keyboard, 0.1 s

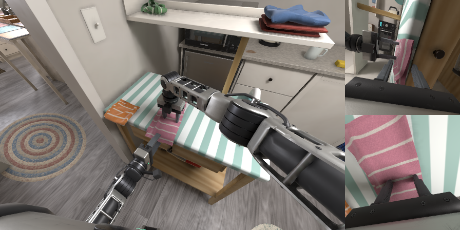R -7 481 405, 0 100 0, 91 0 -42, 55. L -66 500 291, 45 12 89, -5 99 -11, 50. Base. Head 9 49. Camera 1355, 0 75 66, 100 0 0

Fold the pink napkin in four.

L> d1 w2
